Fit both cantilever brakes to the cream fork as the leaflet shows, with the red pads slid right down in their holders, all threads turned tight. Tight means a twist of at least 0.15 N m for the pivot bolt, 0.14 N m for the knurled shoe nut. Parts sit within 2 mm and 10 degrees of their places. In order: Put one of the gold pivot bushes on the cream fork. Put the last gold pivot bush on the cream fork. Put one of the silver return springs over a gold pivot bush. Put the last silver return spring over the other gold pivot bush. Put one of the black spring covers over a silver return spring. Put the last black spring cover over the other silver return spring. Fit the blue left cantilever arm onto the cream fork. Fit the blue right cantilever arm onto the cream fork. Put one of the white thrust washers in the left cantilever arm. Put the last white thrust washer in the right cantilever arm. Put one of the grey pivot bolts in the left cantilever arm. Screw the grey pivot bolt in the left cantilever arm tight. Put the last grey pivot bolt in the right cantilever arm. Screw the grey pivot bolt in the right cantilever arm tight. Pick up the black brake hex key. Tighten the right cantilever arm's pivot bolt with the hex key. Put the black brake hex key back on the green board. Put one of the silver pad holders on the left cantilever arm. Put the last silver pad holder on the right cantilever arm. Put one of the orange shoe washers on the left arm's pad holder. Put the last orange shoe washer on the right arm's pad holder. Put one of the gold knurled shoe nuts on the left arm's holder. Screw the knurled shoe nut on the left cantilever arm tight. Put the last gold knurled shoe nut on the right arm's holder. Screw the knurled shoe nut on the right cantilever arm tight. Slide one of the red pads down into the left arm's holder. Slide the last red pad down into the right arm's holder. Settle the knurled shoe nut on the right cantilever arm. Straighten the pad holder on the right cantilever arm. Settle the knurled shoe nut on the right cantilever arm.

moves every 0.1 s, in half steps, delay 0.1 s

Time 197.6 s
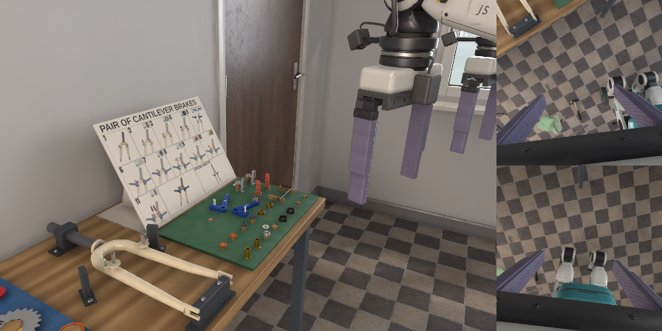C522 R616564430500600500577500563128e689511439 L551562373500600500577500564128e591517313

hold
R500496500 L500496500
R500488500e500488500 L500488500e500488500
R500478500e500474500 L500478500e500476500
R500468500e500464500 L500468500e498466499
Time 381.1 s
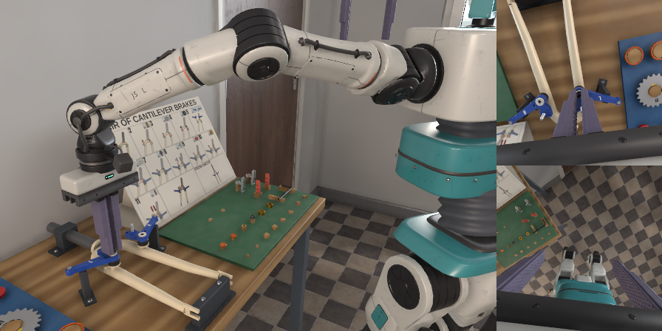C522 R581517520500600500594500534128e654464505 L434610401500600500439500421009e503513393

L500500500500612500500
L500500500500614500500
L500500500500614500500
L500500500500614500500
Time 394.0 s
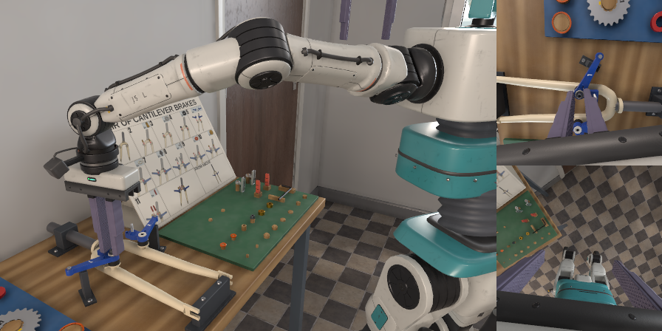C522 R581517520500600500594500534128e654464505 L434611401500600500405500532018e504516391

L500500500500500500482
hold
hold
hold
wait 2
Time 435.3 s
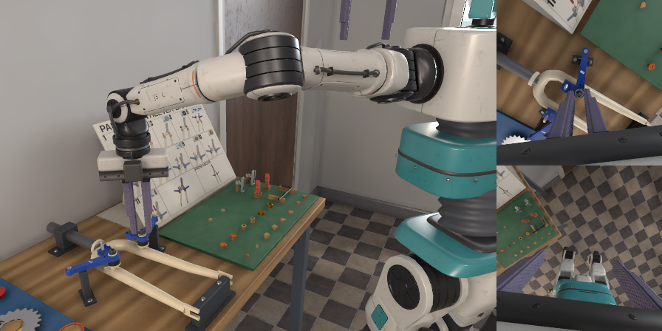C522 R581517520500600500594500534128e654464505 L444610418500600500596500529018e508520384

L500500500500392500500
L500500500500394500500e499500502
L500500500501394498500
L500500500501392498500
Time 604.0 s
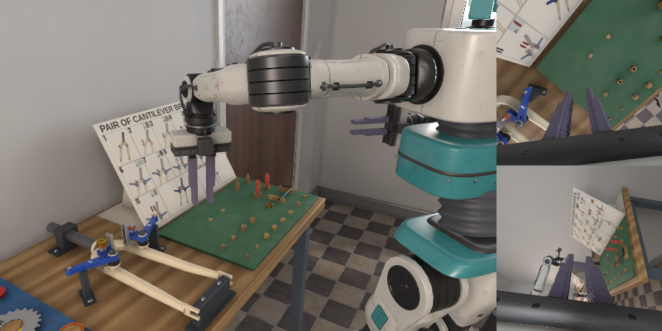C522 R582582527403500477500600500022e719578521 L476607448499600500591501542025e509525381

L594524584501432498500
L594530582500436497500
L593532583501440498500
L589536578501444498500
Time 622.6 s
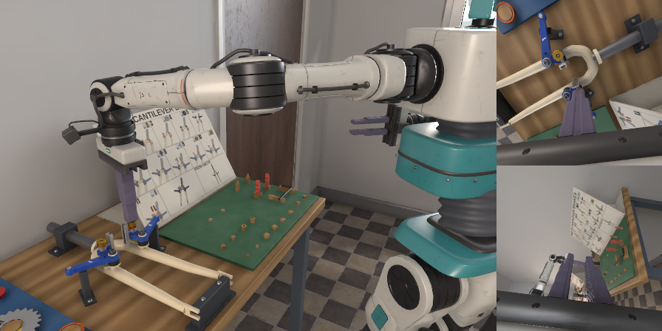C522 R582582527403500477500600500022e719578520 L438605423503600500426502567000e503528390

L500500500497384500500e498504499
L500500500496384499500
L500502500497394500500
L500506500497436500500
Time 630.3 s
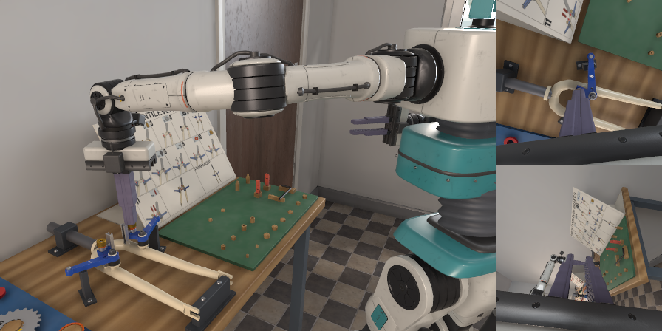C522 R582582527403500477500600500022e719578521 L438607422503600500596497472000e503529390

L500506503503618500500
L500504503506616499500
L500506503506608499500
L502506501503568500500
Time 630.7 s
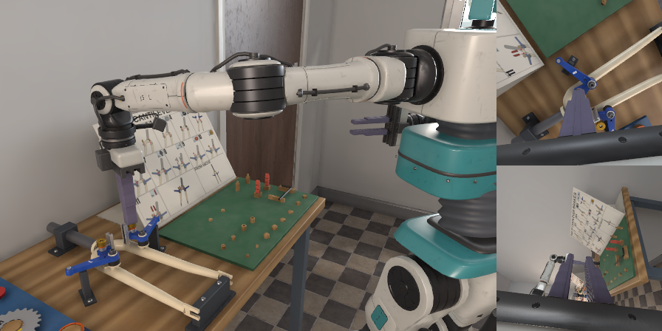C522 R582582527403500477500600500022e719578521 L438607422503600500549498413000e503529390

L502504501500526500500
hold
hold
hold
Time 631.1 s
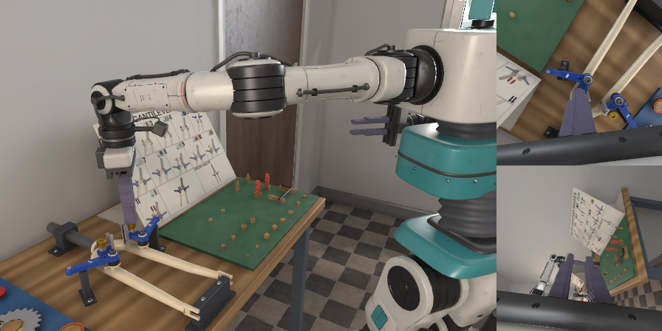C522 R582582527403500477500600500022e719578521 L438607423503600500521499402000e503529390

L502498501
L502494501501494498500
L500494500500452500500e500506497
L500496500497408500500
L500498500496390499500
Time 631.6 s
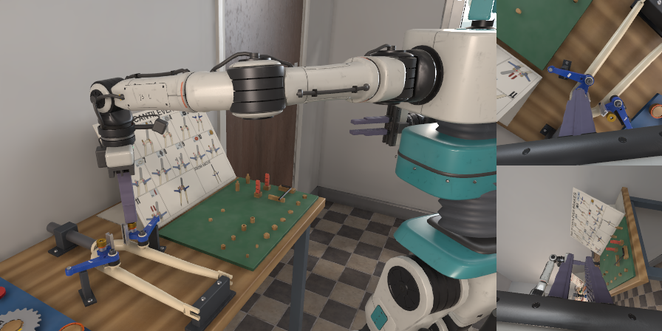C522 R582582527403500477500600500022e719578521 L438606423503600500536499407000e503529390

L499500502496386499500
L500502500497386500500
L500500500497386500500e501502496
L500500500496386499500
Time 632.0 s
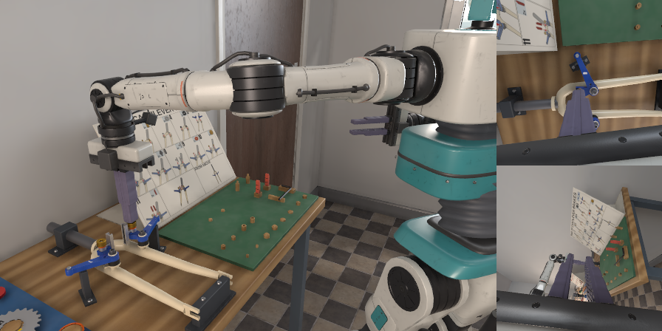C522 R582582527403500477500600500022e719578521 L438606423503600500594497467000e503529390

L500500500496386499500
L500500500497386500500
L500500500497386500500
L500500500497386498500e497504500
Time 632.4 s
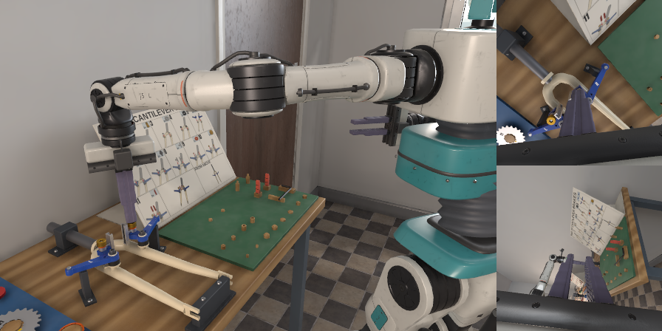C522 R582582527403500477500600500022e719578521 L438606423503600500586497551000e503528390

L500500500497386498500
L500500500496386499500
L500500500496386499500
L500500500497386500500
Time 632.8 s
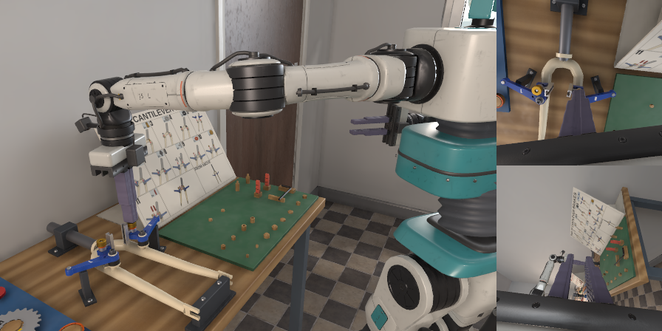C522 R582582527403500477500600500022e719578520 L438606423504600500516499599000e503528390

L500500500497386500500e501504496
L500500500496386499500
L500500500496386499500
L500500500496386499500
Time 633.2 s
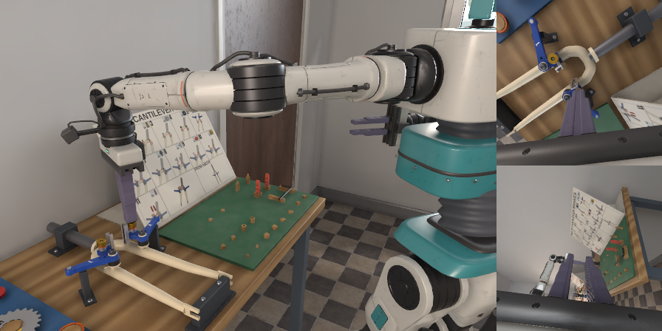C522 R582582527403500477500600500022e719578520 L438606423503600500434502575000e503528390

L500500500497386500500
L500500500497386500500
L500502500497394500500e500504497
L500506500497434500500
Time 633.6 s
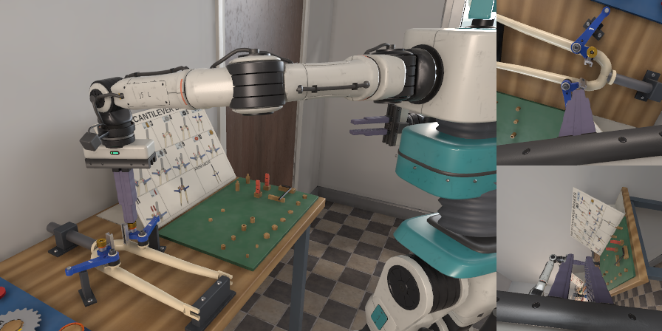C522 R582582527403500477500600500022e719578520 L438606423503600500401503488000e503528390

L500510500500486500500
L500508500503546500500
L502504501503592500500
L502504501503612500500
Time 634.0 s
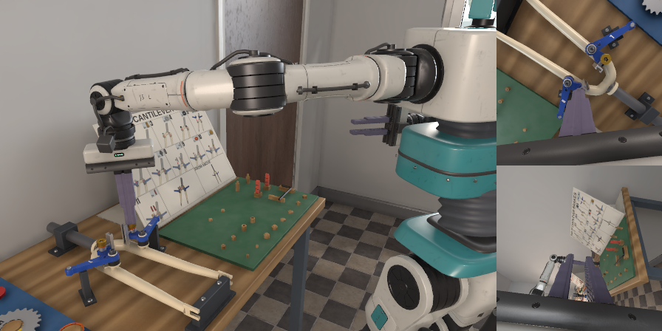C522 R582582527403500477500600500022e719578520 L438607423503600501401503484000e503528390

L500504500503616500500
L500504500504616501500
L500504500504616501500e500506497
L499504502504616501500
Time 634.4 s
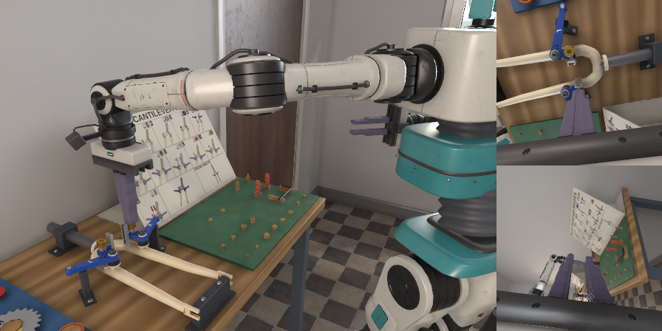C522 R582582527403500477500600500022e719578520 L438607423503600500423502564000e503528390

L499504502503618500500
L499504502503618500500
L499504502504616501500
L499504502504616501500e500506497
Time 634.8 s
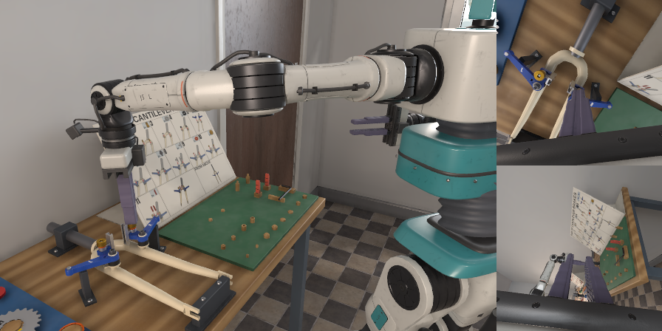C522 R582582527403500477500600500022e719578521 L438607422503600500500500600000e503528390

L499504502504616501500
L499504502504616501500
L499504502503616500500
L500504503503618500500
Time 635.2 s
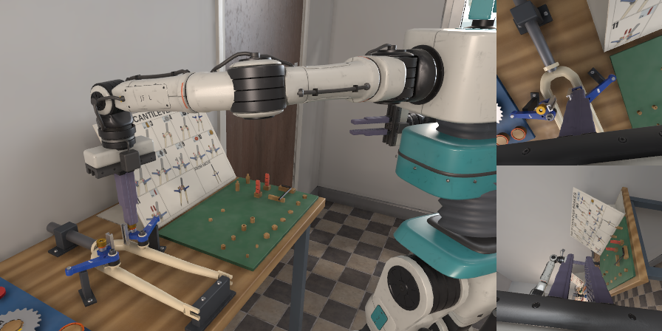C522 R582582527403500477500600500022e719578521 L438607422503600500577497564000e503529390

L500504503504618501500e500506497
L500504503506616499500
L499504502506616499500
L499504502504618501500
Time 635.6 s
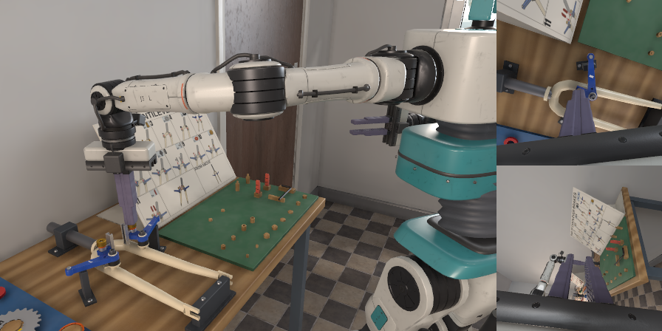C522 R582582527403500477500600500022e719578521 L438607423503600500598497482000e503529390

L500504503504618501500
L500504503504616501500
Re500498500 L500504503504608501500e501506498
L502504501503568500500
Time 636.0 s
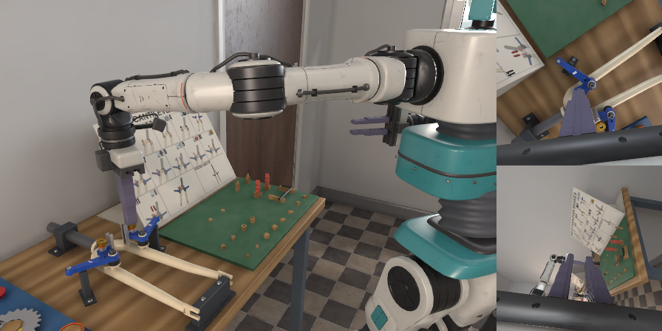C522 R582582527403500477500600500022e719578521 L438607423503600500549498413000e503529390

hold
L502504501500506500500
hold
hold
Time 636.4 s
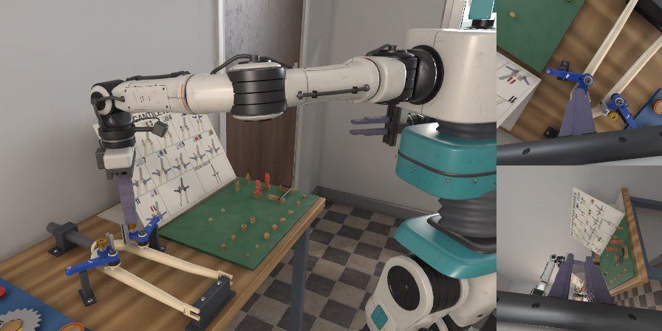C522 R582582527403500477500600500022e719578521 L438607423503600500521499402000e503530390

L499498502
L499494502501492498500
L500494500500452500500
L501496498497410500500
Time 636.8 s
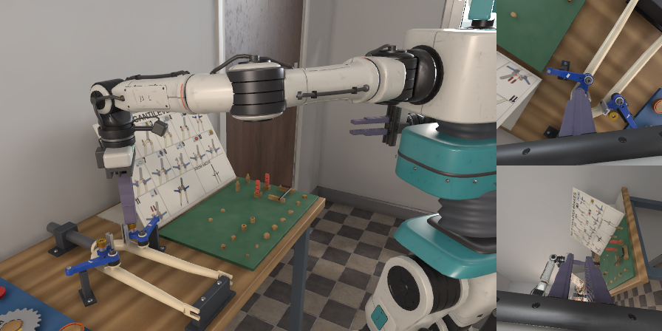C522 R582582527403500477500600500022e719578521 L438606423503600500524499403000e503530390

L500498500496390499500
L500500500497386498500
L500500500497386500500e500504497
L500500500496386499500
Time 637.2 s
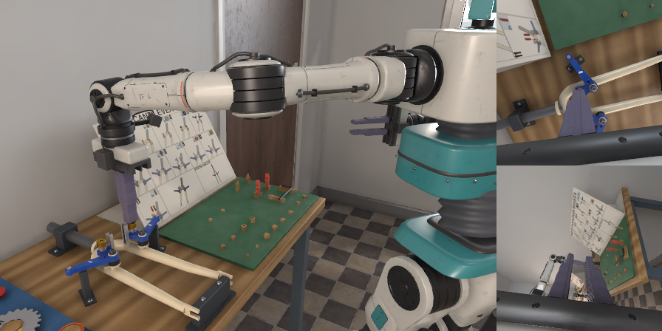C522 R582582527403500477500600500022e719578521 L438606423504600500585497447000e503529390

L502500501496386499500
L499500502496386499500
L500500500497386500500
L500500500497386500500e501502496
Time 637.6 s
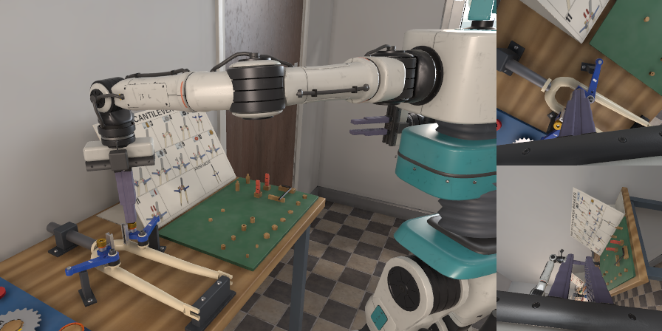C522 R582582527403500477500600500022e719578521 L438606423503600500595497531000e503529390

L501500498496386499500
L500502500496386499500
L500500500496386499500
L500500500497386500500
